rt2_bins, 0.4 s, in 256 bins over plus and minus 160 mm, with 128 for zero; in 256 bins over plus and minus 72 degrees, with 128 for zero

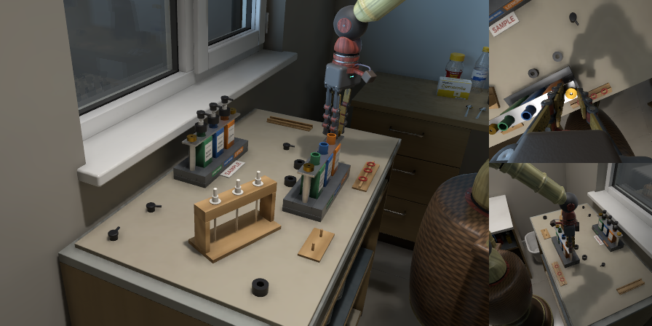R 461 108 157, 1 0 -100, -2 -100 0, 29. Base. Camera -242 1075 655, 66 -59 -47, -66 -75 3

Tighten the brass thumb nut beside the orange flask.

0 129 128 127 128 128 151 199 128 128 128
